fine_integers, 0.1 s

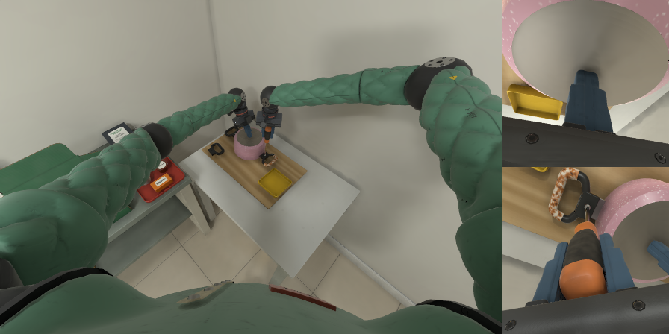R 852 -15 948, -1 1 -100, 6 100 0, 29. L 926 78 865, -28 -32 -91, 76 -65 0, 0. Base. Head 5 53. Camera 139 6 1662, 59 5 -81, 8 -100 0
85203,-1526,94777,-890,-31335,-76,2896,92596,7796,86502,26367,12168,-5908,0,0,0,0,817,9337

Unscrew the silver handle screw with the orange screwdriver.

85408,-1544,94519,6141,-30819,-61,0,92516,7765,85697,26361,12187,-5856,0,3,4,-2,805,9324
